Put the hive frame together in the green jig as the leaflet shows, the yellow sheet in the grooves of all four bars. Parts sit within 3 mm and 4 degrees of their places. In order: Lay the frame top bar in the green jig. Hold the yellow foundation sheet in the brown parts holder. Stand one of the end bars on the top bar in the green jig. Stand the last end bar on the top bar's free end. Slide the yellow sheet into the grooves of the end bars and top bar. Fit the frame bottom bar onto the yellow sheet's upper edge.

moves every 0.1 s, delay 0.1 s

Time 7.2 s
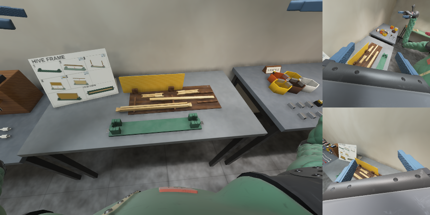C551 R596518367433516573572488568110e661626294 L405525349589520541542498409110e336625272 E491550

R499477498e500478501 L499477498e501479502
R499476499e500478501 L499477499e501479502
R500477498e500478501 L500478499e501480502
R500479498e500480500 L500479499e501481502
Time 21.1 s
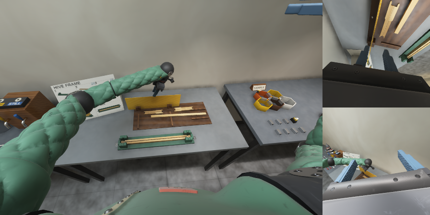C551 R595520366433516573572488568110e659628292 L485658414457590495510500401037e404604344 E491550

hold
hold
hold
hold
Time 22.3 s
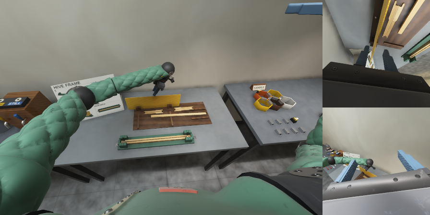C551 R595520366433516573572488568110e659627292 L485660417455589496509500400037e405601346 E491550

L493520498e505489506
L496519498e507489506
L498516499e510491506
L499515499e511497504
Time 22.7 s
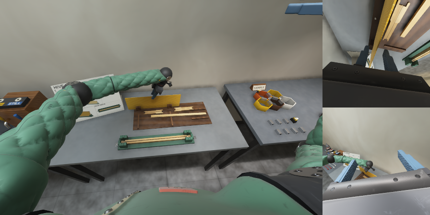C551 R595520366433516573572488568110e659627292 L482669416455589495510500401037e404595347 E491550

L499512499
L499506498
L499501498
hold
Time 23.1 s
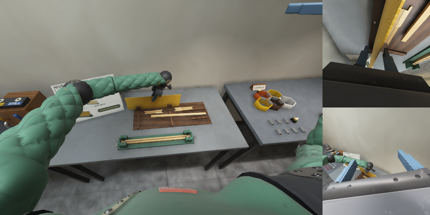C551 R595520366433516573572488568110e659627292 L482674416455589495510500401037e405595348 E491550

L499499499501500500462
hold
L500498499500500500500
hold
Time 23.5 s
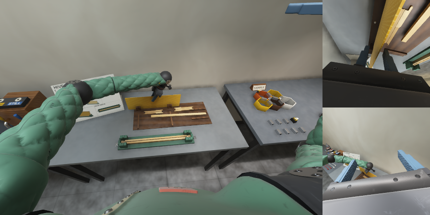C551 R595520366433516573572488568110e659627292 L482674417455589496510500401027e405595348 E491550

hold
hold
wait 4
L498497498
hold
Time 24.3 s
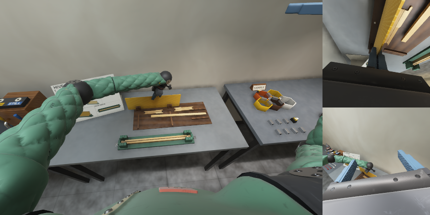C551 R595520366433516573572488568110e659627292 L482674416455589496510500400002e405595348 E491550

hold
hold
L499486499
L499472499
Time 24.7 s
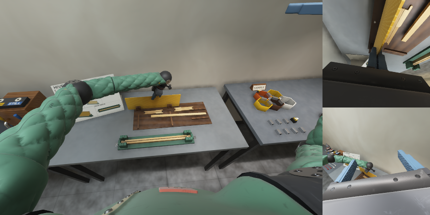C551 R595520366433516573572488568110e659627292 L481674416455589496510500400002e404594348 E491550

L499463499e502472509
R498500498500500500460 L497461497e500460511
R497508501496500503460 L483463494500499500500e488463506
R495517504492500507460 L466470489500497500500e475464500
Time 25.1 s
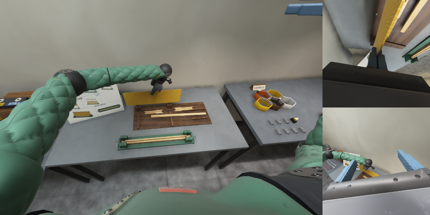C551 R595520366433516573572488568110e659628292 L481661416455589496510500400002e401583350 E491550

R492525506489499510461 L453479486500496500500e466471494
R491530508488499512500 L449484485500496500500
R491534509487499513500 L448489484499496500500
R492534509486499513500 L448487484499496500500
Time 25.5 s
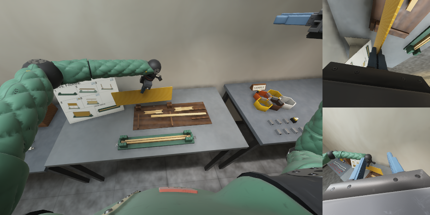C551 R592532370430517569571512569057e654636289 L461651410456589494515501401002e385570347 E491550

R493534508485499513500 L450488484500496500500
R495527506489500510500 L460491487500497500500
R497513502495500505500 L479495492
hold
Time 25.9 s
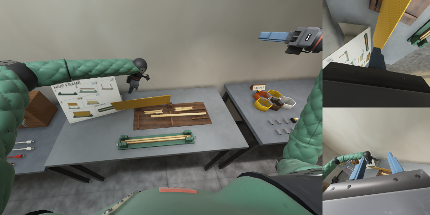C551 R591546373426517565567535566057e646647283 L443647405456590492520500402000e368567338 E491550

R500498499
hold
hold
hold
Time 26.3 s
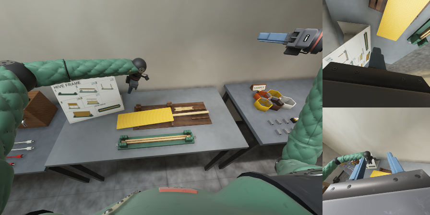C551 R590546374426517565566536566057e645648282 L443647405456589491520500402000e367566338 E491550

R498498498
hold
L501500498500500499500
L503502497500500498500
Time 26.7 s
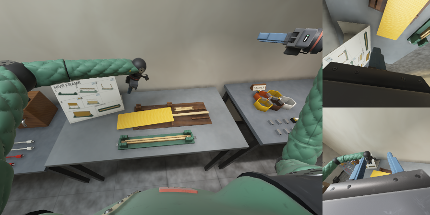C551 R590546374426517565567536566057e646648283 L443647405456590491520500402000e367566338 E491550

L505505495500500496500e504504502
L508508493500499494500e503506501
L512511491500499492500e502508500
L515514488499499490500e502509500
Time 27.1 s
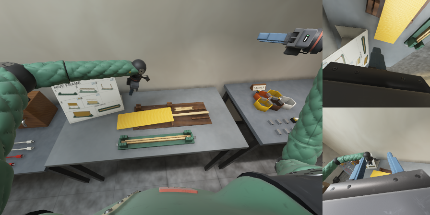C551 R590546374426517565567536566057e645648283 L446650403463592491521499402000e366567337 E491550

L518515487499498488500e499508498
R499498498 L521516485499497486500e499509498
L525516483499496484500e498510497
L528516481498495482500e497511496
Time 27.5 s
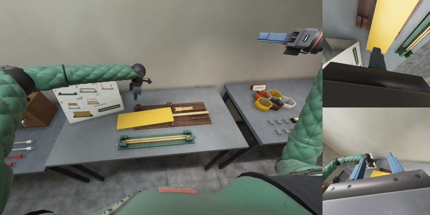C551 R590546374426517565567536566057e645648283 L455658397481597488523493403000e364570336 E491550

L531514479498494481500e498513496
L535513477497493480500e496515494
L537510476497492479500e496515494
L538506476497490477500e494516492
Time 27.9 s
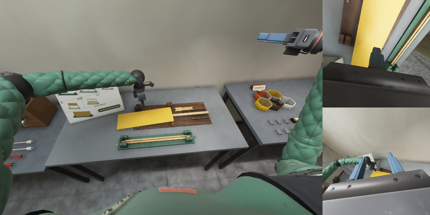C551 R590546374426517565567536566057e645648283 L468664390506599485528484405000e361574333 E491550

L539503476496488476500e493516491
L539498477495487476500e493515491
L539495478494485475500e494516491
L538490480493483475500e493518489
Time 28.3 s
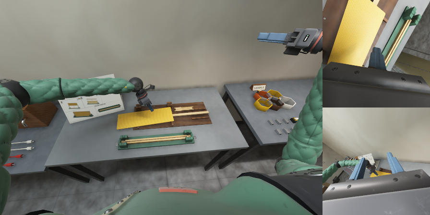C551 R590546374426517565567536566057e646648283 L487665379545588484536465413000e357579329 E491550

L535486483493482476500e493517489
L531483485492480476500e492516488
L526481490491479477500e492517487
L521480494490478478500e492519486
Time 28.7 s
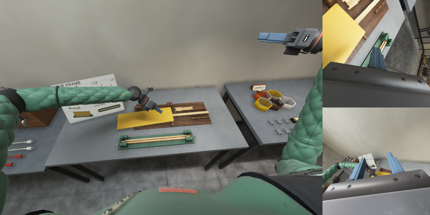C551 R591546374426517565567536566057e646648283 L500661373572568490542446427000e353584324 E491550

L516480497490476478500e491519485
L509481501490476480500e491518485
L503482504489475481500e492519484
L497485507488475482500e492520483
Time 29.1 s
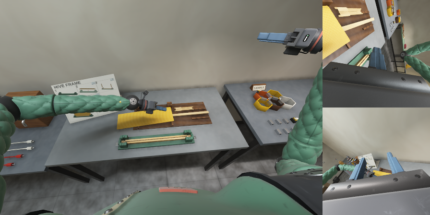C551 R591546374426517565567536566057e646648283 L507653373590543510542423452000e349588318 E491550

L493488507488475483500
L487492508488475485500
L482495508488475487500
L479498507489476489500
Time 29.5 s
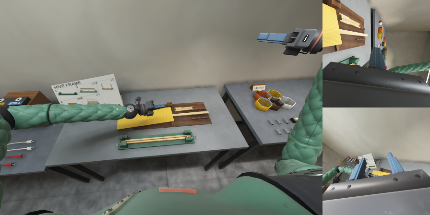C551 R591546374426517565566536566057e646648283 L503648377588524542532406486000e344594311 E491550

L475502506489475490500
L474506504489477491500
L471508502489477492500
L470510500489478493500e494509488
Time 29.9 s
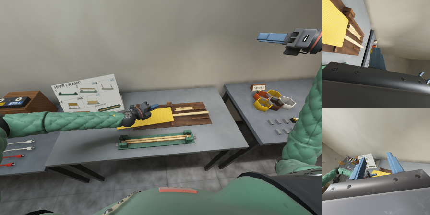C551 R591546374426517565566536566057e646648283 L493650380572522566519402512000e341598305 E491550

L471511498490480495500e496506491
L472512496491482496500e497506492
L473512494492483497500e497505493
L475512493492485498500
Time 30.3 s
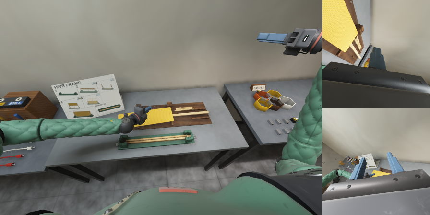C551 R591546374426517565567536566057e646648283 L481656379552528581506405530000e338601300 E491550

L477511492493486499500
L479509492494488499500e499503496
L483507492495490499500
L486506494496492500500
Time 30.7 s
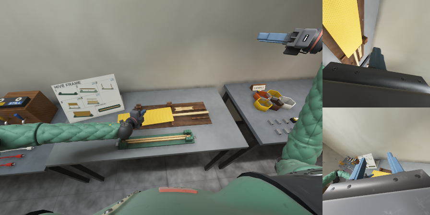C551 R591546374426517565567536566057e646648283 L472660376536536586497408539000e336603296 E491550

L489505494496494500500
L491503495498496500500
L495501497499498500500
hold
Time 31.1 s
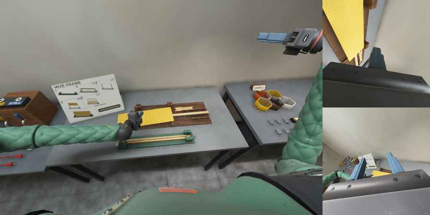C551 R591546374426517565567536566057e646648283 L467663374529540587494410543000e335604294 E491550

hold
L500500499500500500540
L499508497500500500540e503503502
L498517495500500500540e504508499
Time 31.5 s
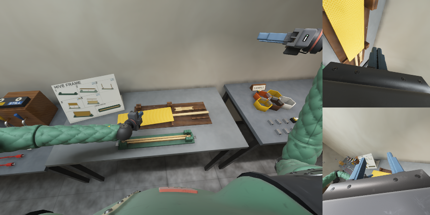C551 R591546374426517565567536566057e646648284 L468663375529540587493410544012e336604294 E491550

L497522494500500500540e504511497
L497523494501500499540e504512496
L498523495501500499540
L498522496500500500529
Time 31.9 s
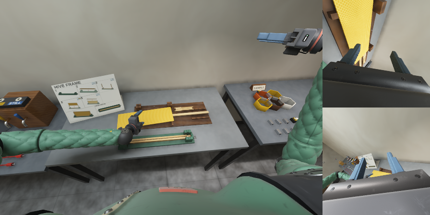C551 R591546374426517565567536566057e646648283 L467673373529539587493410543091e337608292 E491550

L499519497
L499515498
L499514498
L499512498
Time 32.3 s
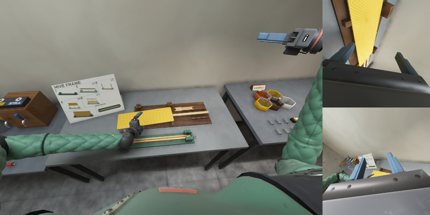C551 R591546374426517565567536566057e646648283 L467681372529540587493410543110e338613290 E491550

L499506499
Le503499505
hold
hold
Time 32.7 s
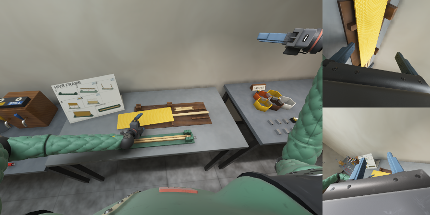C551 R591546374426517565567536566057e646648284 L467684372529540587493410543110e339615290 E491550

L501499500502500503500
L502500501503501507500
L503501502504502509500
L503501502504502508500
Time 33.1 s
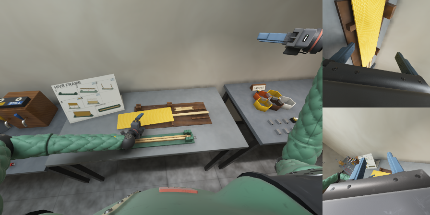C551 R591546374426517565567536566057e646648284 L467684372528539588498409541110e340615292 E491550

L503502502504502507500
L503501503504501506500
L502501504504501503500
L501500505503500500500
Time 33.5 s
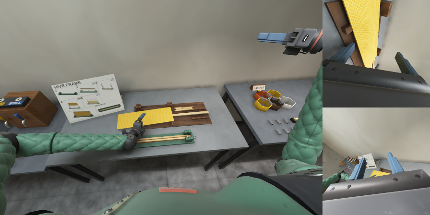C551 R591546374426517565567536566057e646648283 L469686374526536589510407535110e343616295 E491550

L501499506503500499500
L501498506503500499500
L501498505503500499500e505502505
L502498505504500499500e505502505
